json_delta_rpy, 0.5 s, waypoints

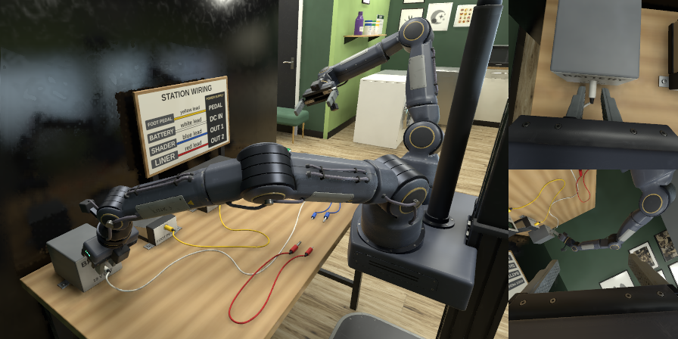R 396 -70 1166, -16 94 -31, -93 -4 36, 110. L 606 609 881, 49 1 -87, 1 -100 0, 24. Base. Camera -54 914 1398, 53 -75 -39, -82 -57 -1

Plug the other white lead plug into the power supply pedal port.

{"right": {"position": {"x": -0.7, "y": -0.2, "z": 0.3}, "rotation": {"roll": 0.1, "pitch": -0.1, "yaw": 0.0}}, "left": {"position": {"x": -44.5, "y": -70.5, "z": 36.7}, "rotation": {"roll": 0.1, "pitch": 0.0, "yaw": -8.6}}, "base": {"forward": 0.1, "left": 0.0, "turn_left": 0.0}}
